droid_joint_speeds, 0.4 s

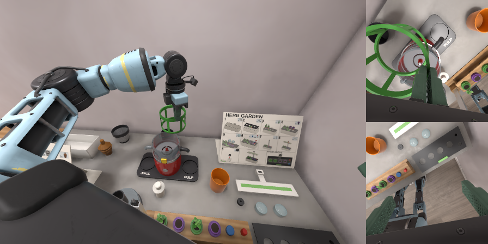R joints -4 135 43 116 -45 85 -132, 347 -257 1245, 0 0 -100, 0 -100 0, 110. L joints 116 41 -89 93 99 -96 9, 506 223 1122, 2 -1 -100, -68 -73 0, 4. Torso joints 489. Base. Head 23 38. Camera 131 34 1425, 72 31 -61, 40 -92 0

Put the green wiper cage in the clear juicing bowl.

[-0.01, 0.00, 0.00, 0.00, 0.00, 0.00, 0.00, 0.00, -0.01, 0.32, -0.07, 0.67, 0.01, 0.13, 0.78, 1.00, 0.001, 0.000, 0.000, 0.000, 0.00, 0.00]
